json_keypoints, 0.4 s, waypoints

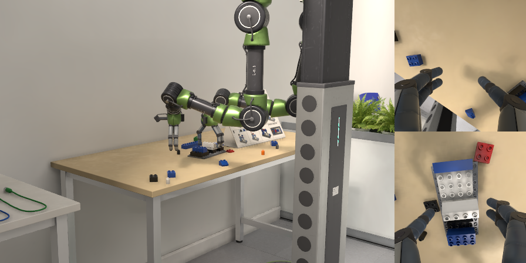R 488 0 833, 0 0 -100, -99 -12 0, 96, tips 0 -57 145, 12 56 146, -12 57 146. L 412 311 883, 0 0 -100, 64 -76 0, 66, tips 0 42 146, 12 -41 147, -12 -41 147. Base. Camera -1076 1775 1310, 67 -72 -17, -73 -68 0
{"right": {"points": [487.5, 0.8, 953.1, 545.4, 7.3, 833.1, 429.8, -6.5, 833.1], "thumb": [0.0, -57.1, 145.3], "index": [11.5, 56.3, 146.4], "middle": [-11.5, 56.5, 146.4]}, "left": {"points": [412.1, 310.9, 1002.8, 439.8, 278.1, 882.9, 384.6, 343.6, 882.8], "thumb": [0.0, 42.1, 145.6], "index": [11.5, -40.6, 146.8], "middle": [-11.5, -40.7, 146.7]}, "base": [0.0, 0.0, 0.000]}

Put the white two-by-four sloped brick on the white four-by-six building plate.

{"right": {"points": [487.8, 0.8, 953.5, 538.5, 7.3, 833.4, 437.0, -6.8, 833.5], "thumb": [0.0, -49.6, 145.3], "index": [11.5, 48.3, 146.4], "middle": [-11.5, 48.1, 146.4]}, "left": {"points": [412.1, 311.0, 1002.8, 439.8, 278.1, 882.8, 384.5, 343.8, 882.7], "thumb": [0.0, 42.4, 145.7], "index": [11.5, -40.5, 146.5], "middle": [-11.5, -40.6, 146.4]}, "base": [-0.1, 0.0, 0.000]}
